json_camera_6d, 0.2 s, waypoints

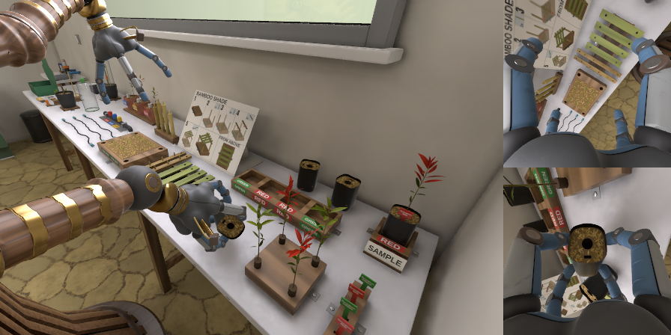R -73 140 654, 47 36 80, -88 16 44, 79, tips 0 -51 178, 51 1 178, 0 48 177, -48 -1 177. L -387 -279 803, 22 69 69, 50 53 -69, 195, tips 0 110 179, 110 0 179, 0 -110 179, -110 0 179. Base. Camera 561, 2 -85 -53
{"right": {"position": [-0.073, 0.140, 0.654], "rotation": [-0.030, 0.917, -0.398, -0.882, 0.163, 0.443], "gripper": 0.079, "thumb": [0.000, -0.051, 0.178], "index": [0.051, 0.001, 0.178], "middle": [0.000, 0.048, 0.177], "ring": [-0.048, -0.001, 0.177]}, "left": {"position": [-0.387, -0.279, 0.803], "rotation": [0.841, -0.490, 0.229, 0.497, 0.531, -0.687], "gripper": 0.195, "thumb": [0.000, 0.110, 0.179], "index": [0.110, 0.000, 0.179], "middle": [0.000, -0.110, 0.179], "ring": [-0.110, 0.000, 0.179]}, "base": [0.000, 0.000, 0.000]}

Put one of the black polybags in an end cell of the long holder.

{"right": {"position": [-0.071, 0.138, 0.653], "rotation": [0.111, 0.887, -0.448, -0.858, 0.313, 0.407], "gripper": 0.065, "thumb": [0.000, -0.044, 0.175], "index": [0.041, -0.004, 0.175], "middle": [-0.003, 0.040, 0.174], "ring": [-0.040, 0.001, 0.174]}, "left": {"position": [-0.388, -0.279, 0.803], "rotation": [0.841, -0.491, 0.229, 0.497, 0.530, -0.687], "gripper": 0.195, "thumb": [0.000, 0.110, 0.179], "index": [0.110, 0.000, 0.179], "middle": [0.000, -0.110, 0.179], "ring": [-0.110, 0.000, 0.179]}, "base": [0.000, 0.000, 0.000]}
